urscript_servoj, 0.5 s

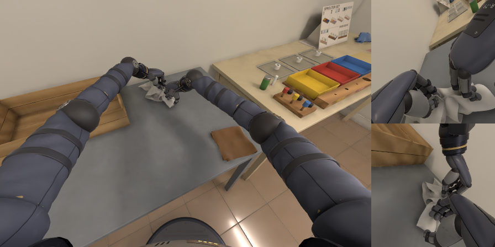R joints 68 4 -66 52 61 -47 -4, 703 71 48, 10 11 -99, 70 70 15, 29, tips 15 24 124, 21 69 125, 4 68 125, -13 68 122, -28 71 109. L joints 75 13 -63 29 89 -46 -36, 790 135 64, 14 -11 -98, -78 61 -17, 0, tips 15 -44 122, 22 -55 125, 4 -55 124, -13 -51 122, -28 -53 110. Torso joints 638. Base. Head 0 50. Camera 127 0 545, 64 0 -77, 0 -100 0
servoj([1.1814, 0.0695, -1.1466, 0.9069, 1.0721, -0.8230, -0.0618]) # right
rq_move(177) # right
set_thumb([0.015, 0.024, 0.124]) # right
set_index([0.021, 0.069, 0.125]) # right
set_middle([0.004, 0.068, 0.125]) # right
set_ring([-0.013, 0.068, 0.122]) # right
set_little([-0.028, 0.071, 0.109]) # right
servoj([1.3030, 0.2283, -1.1078, 0.5030, 1.5449, -0.8082, -0.6303]) # left
rq_move(255) # left
set_thumb([0.015, -0.044, 0.122]) # left
set_index([0.022, -0.055, 0.125]) # left
set_middle([0.004, -0.055, 0.124]) # left
set_ring([-0.013, -0.051, 0.122]) # left
set_little([-0.028, -0.053, 0.110]) # left
set_torso([0.638])
set_base([0.000, 0.000, 0.0000])
set_head([0.0011, 0.8728])

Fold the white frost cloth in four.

servoj([1.1844, -0.0201, -1.1469, 0.7253, 1.1161, -0.8210, -0.1780]) # right
rq_move(193) # right
set_thumb([0.015, 0.027, 0.124]) # right
set_index([0.021, 0.067, 0.125]) # right
set_middle([0.004, 0.068, 0.126]) # right
set_ring([-0.013, 0.065, 0.122]) # right
set_little([-0.027, 0.067, 0.109]) # right
servoj([1.3031, 0.2273, -1.1066, 0.5001, 1.5463, -0.8087, -0.6331]) # left
rq_move(254) # left
set_thumb([0.017, -0.054, 0.118]) # left
set_index([0.021, -0.046, 0.122]) # left
set_middle([0.005, -0.053, 0.124]) # left
set_ring([-0.013, -0.052, 0.122]) # left
set_base([0.000, 0.000, -0.0001])
